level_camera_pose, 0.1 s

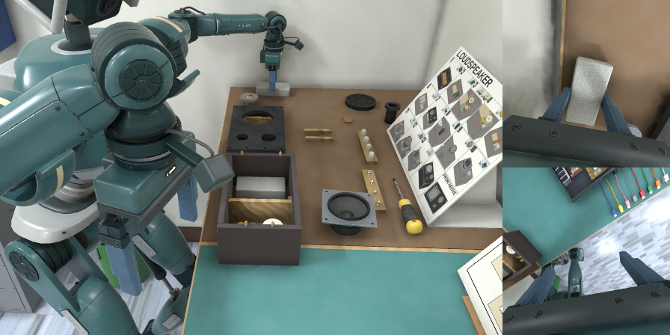R -100 347 351, 0 100 0, -38 0 -93, 110. L 75 619 1404, 0 100 -1, -12 -1 -99, 54. Base. Camera 656, 0 57 82, 100 0 0
R475587338500600500462500407110 L519655601500600499488499401054 B500500500

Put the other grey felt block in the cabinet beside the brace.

L519655601500600499488499401044
